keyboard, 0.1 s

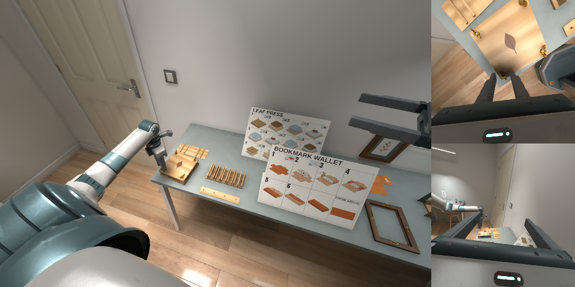R 376 258 393, -78 10 62, 62 0 78, 128. L -290 758 603, 1 100 0, 66 -1 -75, 40. Base. Camera 833, 0 70 72, 100 0 0

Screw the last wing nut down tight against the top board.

L> x38
